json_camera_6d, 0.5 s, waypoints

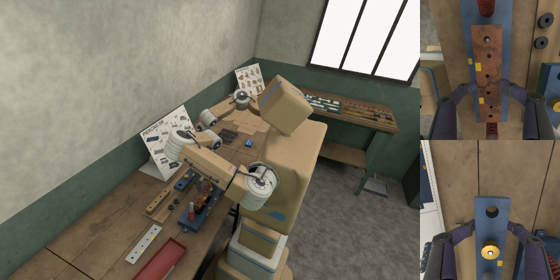R -47 128 1411, -7 83 55, 89 30 -34, 42, tips 0 -28 145, 0 31 146. L -24 253 1172, -8 83 55, -90 -30 33, 36, tips 0 25 145, 0 -28 146. Base. Camera 938, 7 -83 -55
{"right": {"position": [-0.047, 0.128, 1.411], "rotation": [0.449, -0.470, 0.760, 0.891, 0.299, -0.341], "gripper": 0.042, "thumb": [0.000, -0.028, 0.145], "index": [0.000, 0.031, 0.146]}, "left": {"position": [-0.024, 0.253, 1.172], "rotation": [-0.439, 0.466, -0.768, -0.895, -0.299, 0.331], "gripper": 0.036, "thumb": [0.000, 0.025, 0.145], "index": [0.000, -0.028, 0.146]}, "base": [0.000, 0.000, 0.000]}

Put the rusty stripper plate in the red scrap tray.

{"right": {"position": [-0.046, 0.127, 1.411], "rotation": [0.448, -0.470, 0.760, 0.891, 0.300, -0.340], "gripper": 0.028, "thumb": [0.000, 0.013, 0.124], "index": [0.000, -0.027, 0.109]}, "left": {"position": [-0.055, 0.225, 1.156], "rotation": [-0.440, 0.466, -0.768, -0.895, -0.298, 0.332], "gripper": 0.021, "thumb": [0.000, -0.015, 0.122], "index": [0.000, 0.027, 0.109]}, "base": [0.000, 0.000, 0.000]}
